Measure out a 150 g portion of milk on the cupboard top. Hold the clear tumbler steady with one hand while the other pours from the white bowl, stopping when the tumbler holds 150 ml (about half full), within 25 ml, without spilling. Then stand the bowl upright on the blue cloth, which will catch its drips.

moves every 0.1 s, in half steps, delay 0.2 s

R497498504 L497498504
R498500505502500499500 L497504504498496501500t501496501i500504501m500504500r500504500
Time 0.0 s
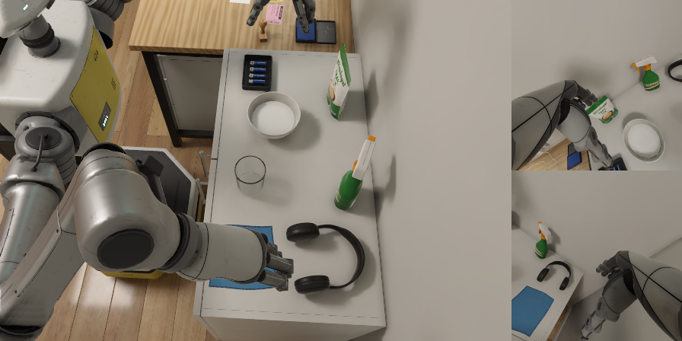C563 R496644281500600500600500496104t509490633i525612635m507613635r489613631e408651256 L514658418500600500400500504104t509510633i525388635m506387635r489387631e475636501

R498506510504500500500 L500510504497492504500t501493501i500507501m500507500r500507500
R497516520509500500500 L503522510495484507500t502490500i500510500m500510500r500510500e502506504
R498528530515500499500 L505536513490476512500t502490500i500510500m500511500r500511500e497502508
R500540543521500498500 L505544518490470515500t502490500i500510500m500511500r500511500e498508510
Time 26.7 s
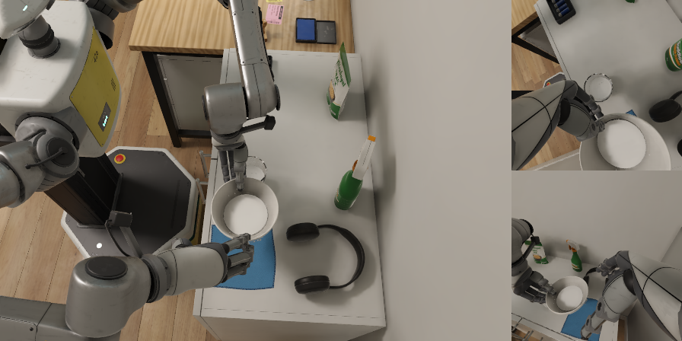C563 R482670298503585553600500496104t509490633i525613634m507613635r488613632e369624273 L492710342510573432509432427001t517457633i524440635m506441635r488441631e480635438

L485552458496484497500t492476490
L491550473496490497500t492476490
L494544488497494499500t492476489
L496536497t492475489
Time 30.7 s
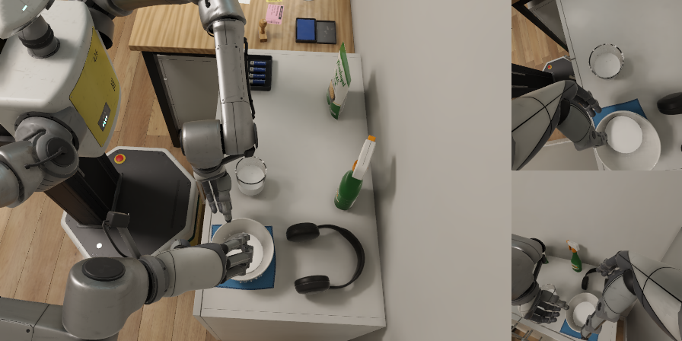C563 R482669297503585553600499496104t509490633i525613634m507613635r488613632e369624273 L485716332521573435521431430039t514477634i524422636m507422635r489421631e475635425

L482450509
L489468506
L493482504
hold
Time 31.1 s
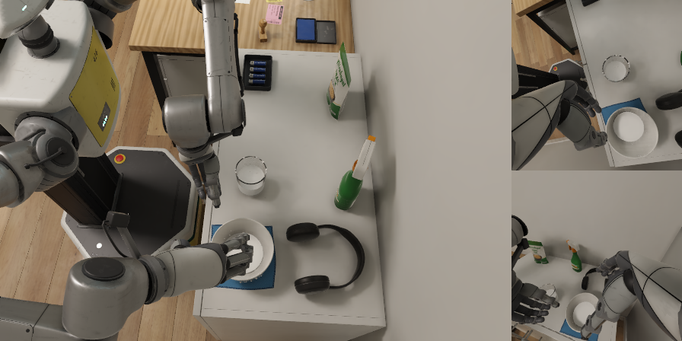C563 R482669297503585553600499496104t509490633i525613634m507613635r488613632e369624273 L480701334521573435521431430039t514477634i524422636m507422635r489421631e472627429

hold
hold
hold
hold
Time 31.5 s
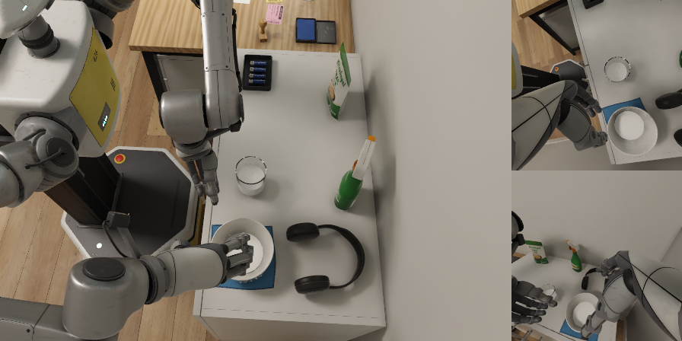C563 R482669297503585553600499496104t509490633i525613634m507613635r488613632e369624273 L479699334521573435521431430039t514477634i524422636m507422635r489421631e472626430

hold
hold
hold
hold
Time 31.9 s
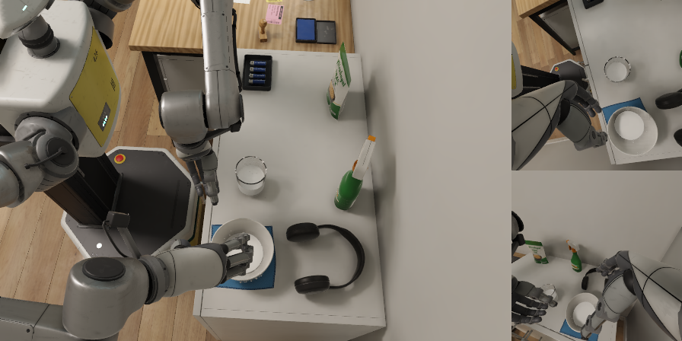C563 R482669297503585553600499496104t509490633i525613634m507613635r488613632e369624273 L479699334521573435521431430039t514477634i524422636m507422635r489421631e472626430

hold
hold
hold
hold
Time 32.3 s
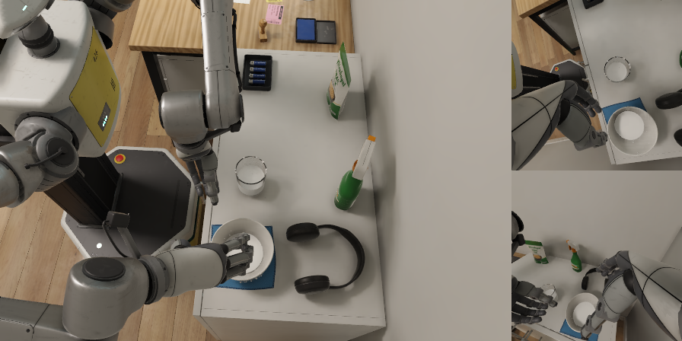C563 R482669297503585553600499496104t509490633i525613634m507613635r488613632e369624273 L479699334521573435521431430039t514477634i524422636m507422635r489421631e472626430

hold
hold
hold
hold
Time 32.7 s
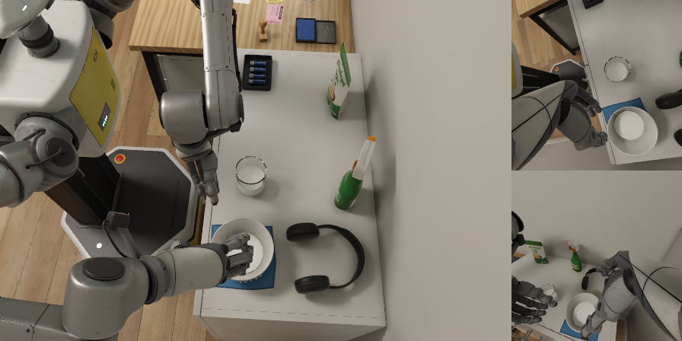C563 R482669297503585553600499496104t509490633i525613634m507613635r488613632e369624273 L479699334521573435521431430039t514477634i524422636m507422635r489421631e472626430

done
